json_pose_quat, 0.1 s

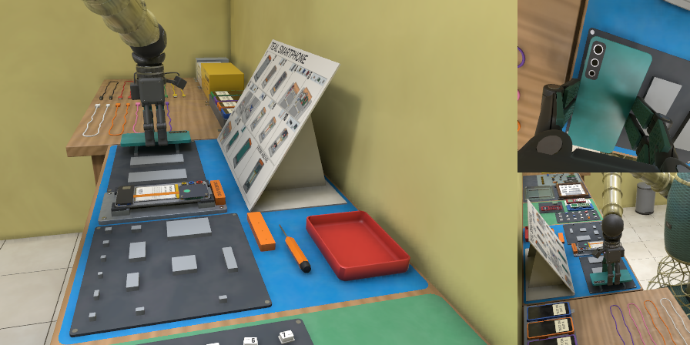R 650 365 38, 1 0 -100, -6 -100 0, 79. Camera 603 -649 359, 28 88 -39, 96 -29 2
{"arm": {"position": [0.650, 0.365, 0.038], "rotation": [0.002, -1.000, 0.029, -0.003], "gripper": 0.079}}

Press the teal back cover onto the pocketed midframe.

{"arm": {"position": [0.649, 0.332, 0.057], "gripper": 0.071}}
